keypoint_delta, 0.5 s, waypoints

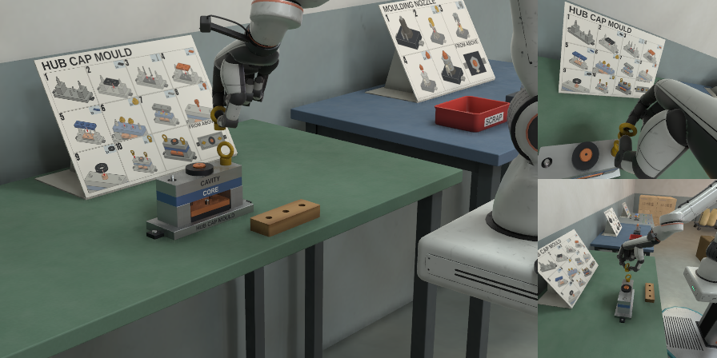R -93 437 1631, -21 98 0, -24 -5 97, 5, tips 24 47 155, 25 82 157, 9 64 89, -14 61 80, -31 59 73. Base. Camera 608, 0 32 95, 100 1 0

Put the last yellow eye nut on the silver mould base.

R425508420503498491495499477t501506498i501493497m500500500r500500500l501500501 B500500500
